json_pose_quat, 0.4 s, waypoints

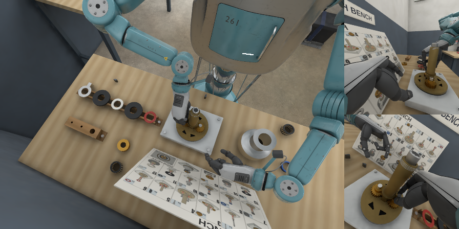R 424 -83 85, 0 21 -98, 100 0 0, 2, tips 15 35 125, 16 59 125, 6 45 65. L 510 65 100, -46 -58 -67, -59 76 -26, 31, tips 15 -15 124, 15 -78 125, 6 -44 74. Base. Camera 643 -20 725, -32 -17 -93, -39 92 -4
{"right": {"position": [0.424, -0.083, 0.085], "rotation": [0.073, -0.704, -0.703, -0.074], "gripper": 0.002, "thumb": [0.015, 0.035, 0.125], "index": [0.016, 0.059, 0.125], "middle": [0.006, 0.045, 0.065]}, "left": {"position": [0.510, 0.065, 0.100], "rotation": [0.328, 0.247, -0.880, 0.239], "gripper": 0.031, "thumb": [0.015, -0.015, 0.124], "index": [0.015, -0.078, 0.125], "middle": [0.006, -0.044, 0.074]}, "base": [0.000, 0.000, 0.000]}

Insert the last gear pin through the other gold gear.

{"right": {"position": [0.424, -0.083, 0.081], "gripper": 0.000, "thumb": [0.016, 0.042, 0.123], "index": [0.017, 0.053, 0.123], "middle": [0.006, 0.045, 0.064]}, "left": {"thumb": [0.015, -0.014, 0.124]}}
